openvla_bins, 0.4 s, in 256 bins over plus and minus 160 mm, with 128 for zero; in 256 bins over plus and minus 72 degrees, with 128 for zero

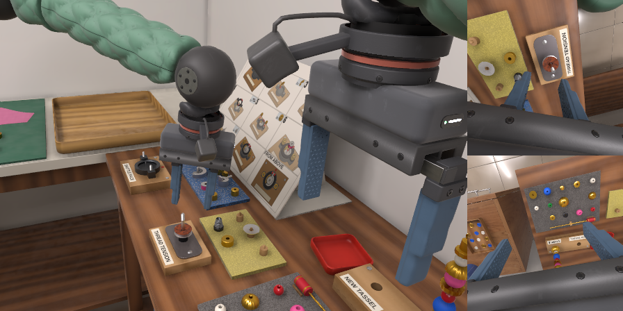R 99 53 317, -4 90 43, -44 -40 80, 110. L -70 71 648, -14 89 44, -99 -16 -1, 43. Camera 447, 4 -90 -43

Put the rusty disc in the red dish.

128 128 129 128 128 128 255 119 159 136 128 127 130 100
